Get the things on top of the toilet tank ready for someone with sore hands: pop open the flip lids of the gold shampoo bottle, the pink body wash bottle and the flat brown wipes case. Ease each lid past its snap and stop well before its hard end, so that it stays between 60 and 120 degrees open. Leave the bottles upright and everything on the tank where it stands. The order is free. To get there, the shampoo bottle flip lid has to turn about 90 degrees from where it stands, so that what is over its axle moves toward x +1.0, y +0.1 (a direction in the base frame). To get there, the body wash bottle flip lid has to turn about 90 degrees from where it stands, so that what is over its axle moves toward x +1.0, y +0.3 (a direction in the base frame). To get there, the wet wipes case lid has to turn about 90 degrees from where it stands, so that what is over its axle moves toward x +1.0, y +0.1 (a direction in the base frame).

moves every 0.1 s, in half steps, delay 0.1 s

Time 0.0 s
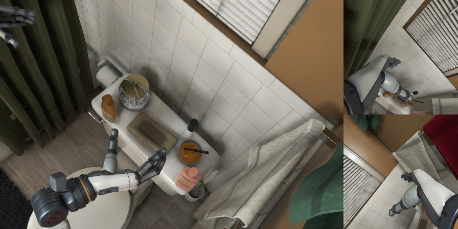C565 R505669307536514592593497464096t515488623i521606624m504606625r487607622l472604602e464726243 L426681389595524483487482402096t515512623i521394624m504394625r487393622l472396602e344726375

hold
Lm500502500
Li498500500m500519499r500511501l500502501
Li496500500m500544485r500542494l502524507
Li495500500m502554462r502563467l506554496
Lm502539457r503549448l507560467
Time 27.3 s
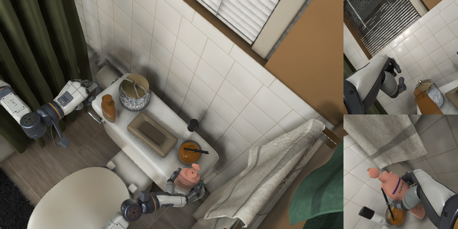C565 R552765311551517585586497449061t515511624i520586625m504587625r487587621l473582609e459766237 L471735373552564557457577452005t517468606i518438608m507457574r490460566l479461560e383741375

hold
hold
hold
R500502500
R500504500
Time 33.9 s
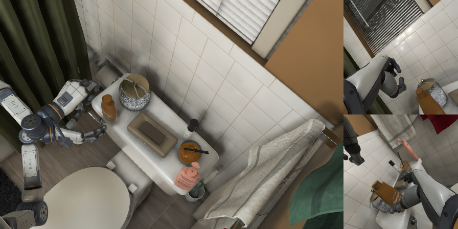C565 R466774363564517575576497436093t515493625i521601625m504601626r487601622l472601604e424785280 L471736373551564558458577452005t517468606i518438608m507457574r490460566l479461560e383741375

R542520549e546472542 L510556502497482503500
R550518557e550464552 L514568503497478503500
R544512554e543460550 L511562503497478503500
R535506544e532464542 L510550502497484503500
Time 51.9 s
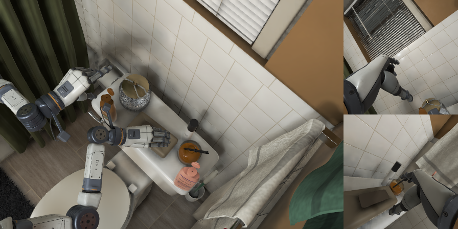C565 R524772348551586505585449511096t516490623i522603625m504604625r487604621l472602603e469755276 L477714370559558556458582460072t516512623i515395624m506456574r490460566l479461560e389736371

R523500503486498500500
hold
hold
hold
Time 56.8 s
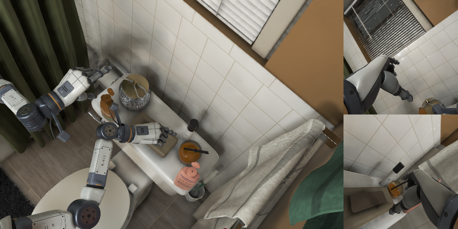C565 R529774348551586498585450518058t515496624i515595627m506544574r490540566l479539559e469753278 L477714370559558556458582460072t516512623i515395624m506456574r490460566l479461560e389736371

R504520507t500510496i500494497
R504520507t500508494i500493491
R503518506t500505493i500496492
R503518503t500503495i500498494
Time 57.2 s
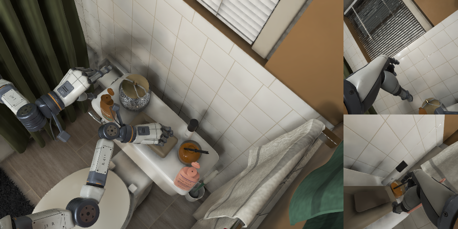C565 R530778350551586498585450518041t516508619i515584618m506544574r490540566l479539559e468754280 L477714370559558556458582460072t516512623i515395624m506456574r490460566l479461560e389736371

R503516503t500504499i500496498m500500499r500500499
R503514503t500500499i500500499m500499500
R500512503t498500499i500501500m500500501
R501512501t500499499m500500501
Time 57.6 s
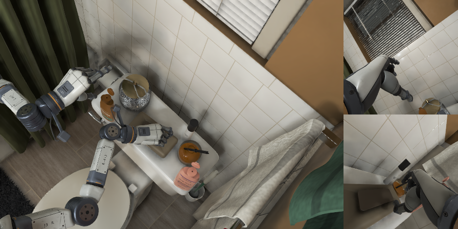C565 R530781350551586498585450518039t515510616i515584616m506543574r490540566l479539559e467755280 L477714370559558556458582460072t516512623i515395624m506456574r490460566l479461560e389736371

R501510501
R501510501
R500508500
R500506500
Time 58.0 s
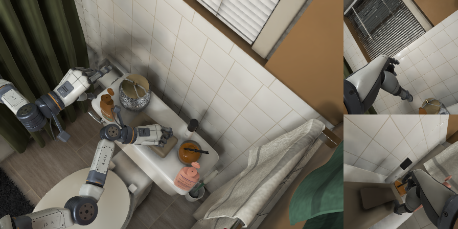C565 R530783350551586498585450518039t515509616i515584617m506544575r490540566l479539559e467756281 L477714370559558556458582460072t516512623i515395624m506456574r490460566l479461560e389736371

R500502500
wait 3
R500502500
hold
R500504500
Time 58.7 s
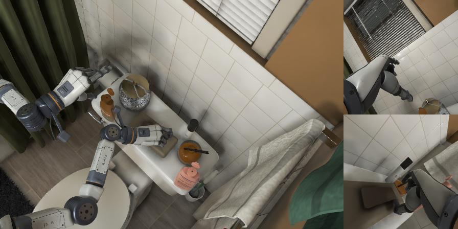C565 R530784350551586498585450518039t515509616i515584617m506544575r490540566l479539559e467756281 L477714370559558556458582460072t516512623i515395624m506456574r490460566l479461560e389736371

R501504501
R503504503
R503502506
R503502506
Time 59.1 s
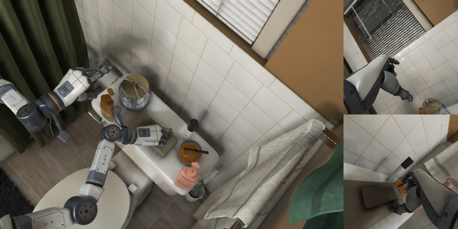C565 R531785351551586498585450518039t515509616i515584617m506544575r490540566l479539559e466756281 L477714370559558556458582460072t516512623i515395624m506456574r490460566l479461560e389736371

R503502506
R504504504
R504504504t500499500
R504504504
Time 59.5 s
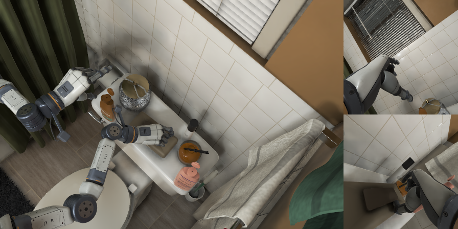C565 R532785352551586498585450518039t515510616i515584617m506544575r490540566l479539559e466756283 L477714370559558556458582460072t516512623i515395624m506456574r490460566l479461560e389736371

R504504504t500499500
hold
hold
hold
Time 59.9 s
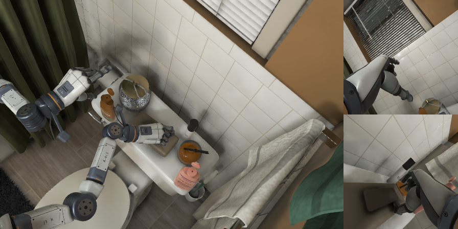C565 R532785353551586498585450518039t515510615i515584617m506544575r490540566l479539559e466755284 L477714370559558556458582460072t516512623i515395624m506456574r490460566l479461560e389736371

Rt501498500
hold
hold
Rt500497501
hold
hold
Rt499496501
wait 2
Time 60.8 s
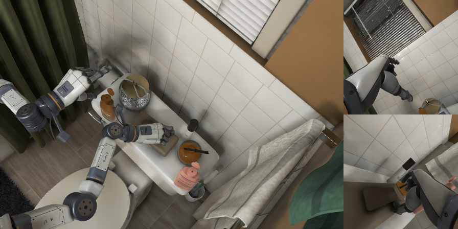C565 R532785353551586498585450517039t515510616i515584617m506544575r490540566l479539559e466755284 L477714370559558556458582460072t516512623i515395624m506456574r490460566l479461560e389736371

hold
Rt499496500
hold
hold
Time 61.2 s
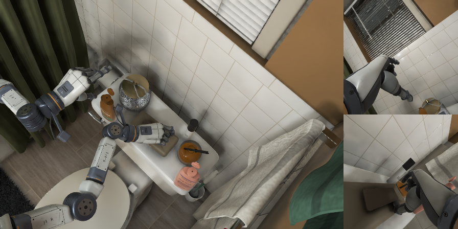C565 R532785353551586498585450517039t515509616i515584617m506544575r490540566l479539559e466755284 L477714370559558556458582460072t516512623i515395624m506456574r490460566l479461560e389736371

hold
hold
hold
hold
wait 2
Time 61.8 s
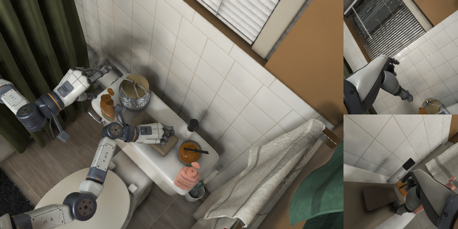C565 R532785353551586498585450517040t515509616i515584617m506544575r490540566l479539559e466755284 L477714370559558556458582460072t516512623i515395624m506456574r490460566l479461560e389736371

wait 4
R501506499
R501512499
R500516500
R501520499t501496501
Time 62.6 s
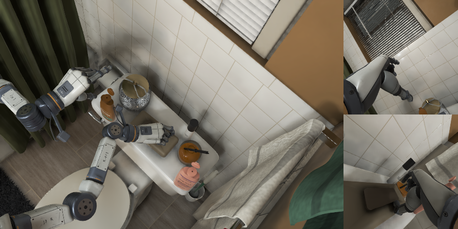C565 R532785353551586498585450517039t514510615i515584617m506544575r490540566l479539559e465755284 L477713370559557556459582460072t516512623i515395624m506456574r490460566l479461560e389736371

R503522500
R503522497501500496500
R503522494506502494500
R503524494506502494500t504494502
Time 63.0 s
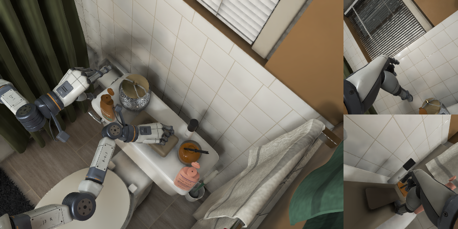C565 R532785353552585501584448516037t513511615i515584617m506544575r490540566l479539559e465756284 L477713370559557556459582460072t516512623i515395624m506456574r490460566l479461560e389736371

R503524494506500494500
R503524494506500492500t505493501
R503526494506502492500t506493501
R503526494507502493500t506492501
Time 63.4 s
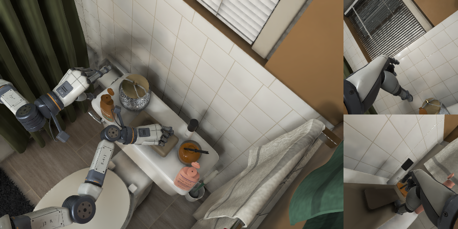C565 R532785353556583505582444513037t513512614i515584617m506544575r490540566l479539559e465758282 L477713370559557556459582460072t516512623i515395624m506456574r490460566l479461560e389736371

R504526496507500493500
R503526497506500492500t507492501
R501526496506502492500
R503528497507502493500
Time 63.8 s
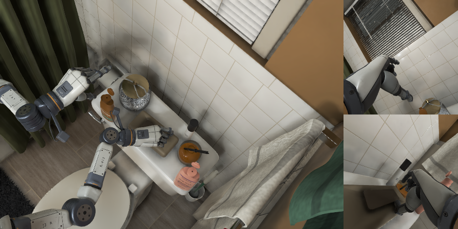C565 R531785353559580509580441511038t513511614i515584617m506544575r490540566l479539559e465759280 L477713370559557556459582460072t516512623i515395624m506456574r490460566l479461560e389736371

R503526497507500493500
R503526497509500492500t508493501
R504528496509502492500t509493501
R504528496509502492500
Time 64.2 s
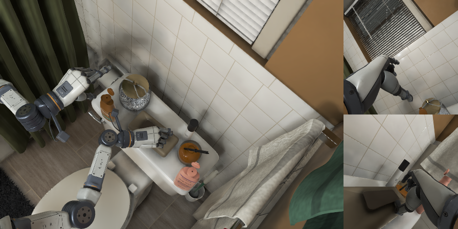C565 R531784353562578513578437507038t512511614i515584617m506544575r490540566l479539559e465760278 L477713370559557556459582460072t516512623i515395624m506456574r490460566l479461560e389736371

R504526496509502492500t510492500
R503526497509502492500r500500501
R501526499507500490500t508491500
R501528501504500493500
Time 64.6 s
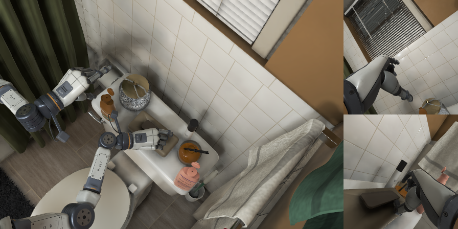C565 R532783352565574518575434504039t516510614i515584617m506544575r490540566l479539559e465761276 L477713370559557556459582460072t516512623i515395624m506456574r490460566l479461560e389736371

Rt507492499
Rt506492499
Rt506491499
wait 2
Rt505491499
Rt505492499
hold
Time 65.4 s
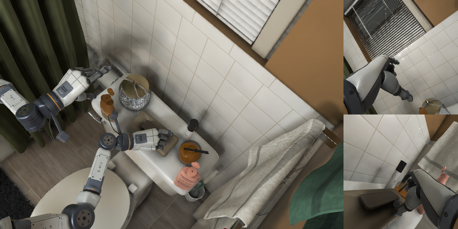C565 R532783352565574518575434503040t516508613i515584617m506544575r490540566l479539559e465761276 L477713370559557556459582460072t516512623i515395624m506456574r490460566l479461560e389736371

hold
hold
hold
Rt504492499
hold
hold
hold
Rt504493499
Rt503493499
hold
hold
Rt503492499
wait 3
Rt502493499
hold
R501504501500500500500
R500504500493502498500
R497502500486506494500
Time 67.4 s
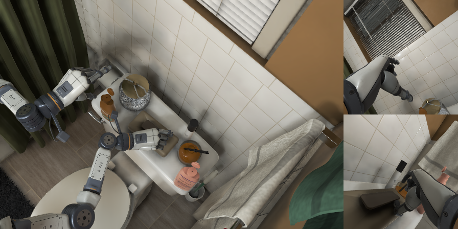C565 R532783352563576518576436504043t516506612i515584617m506544575r490540566l479539559e465761277 L477714370559558556458582460072t516512623i515395624m506456574r490460566l479461560e389737371

R497504503484504498500t500495500
R505504511487502504500
R510500516491494503500t499496500
R511494520497482497500t500497500
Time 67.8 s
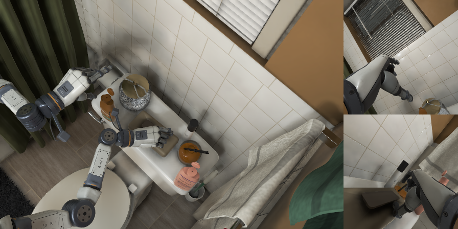C565 R532783353562578509577437509046t516503612i515584617m506544575r490540566l479539559e465759281 L477713370559558556458582460072t516512623i515395624m506456574r490460566l479461560e389736371

R511486517502476493500t500498500
R508478517502474493500t500499500
R507478516502474493500
R508480517504474493500t499500500
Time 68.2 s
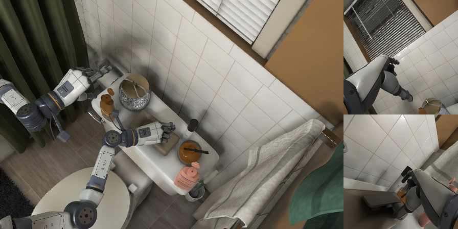C565 R534780358563575520572434523049t515500612i515584617m506544575r490540566l479539559e467758276 L477713370559558556458582460072t516512623i515395624m506456574r490460566l479461560e389736371

R508486517504472493500t500505502
R505488517503472494500t500508503
R505490514503474494500t501508503
R505494514504474493500t501506502
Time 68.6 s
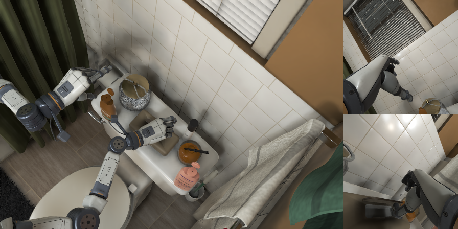C565 R535776362561572535562430536043t515506614i515584617m506544575r490540566l479539559e470756271 L477714370559558556458582460072t516512623i515395624m506456574r490460566l479461560e389736371

R504498507504482496500t500503501
R501500501501492499500
Rt500499500
hold
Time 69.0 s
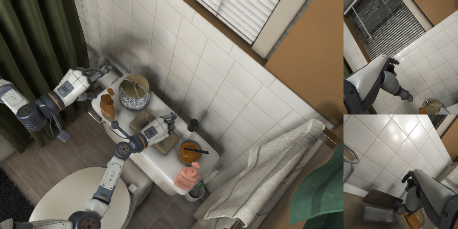C565 R536776364558569542556428541039t515510616i515584617m506544575r490540566l479539559e470756270 L477714370559558556458582460072t516512623i515395624m506456574r490460566l479461560e389736371

hold
hold
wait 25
R492494491
R482486479e509492466
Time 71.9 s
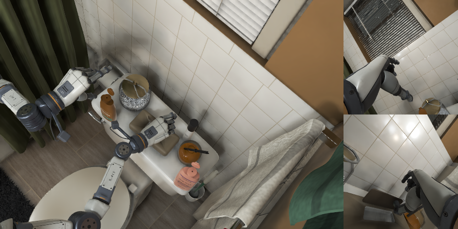C565 R535775363558569542556428541040t515509616i515584617m506544575r490540566l479539559e470756269 L477714370559558556458582460072t516512623i515395624m506456574r490460566l479461560e389736371

R471472464503496497500
R464458451506492494500t500499504i500504506
R460448439507490493500t500489509i500517509
R459442429509486492500t496482507i500517506
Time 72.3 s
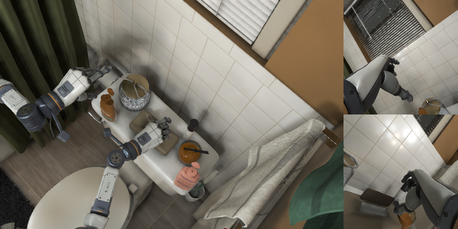C565 R528766353559565548551424541049t515505621i515593624m506544575r490540566l479539559e472753253 L477714370559558556458582460072t516512623i515395624m506456574r490460566l479461560e389736371

R464448432509484492500t498484502
R470452437507484493500t501492500i500505499e498454415
R478462452504486496500t502496499e497458433
R485474467503490497500e494472456
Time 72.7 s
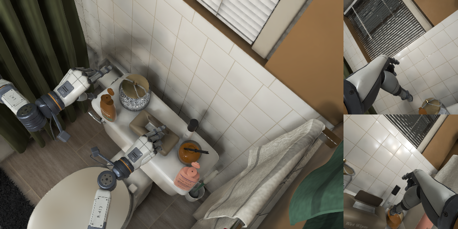C565 R521756340556560557542420542070t514489623i515604624m506544575r490540566l479539559e472745235 L477714370559558556458582460072t516512623i515395624m506456574r490460566l479461560e389737371

R492488483
hold
hold
hold
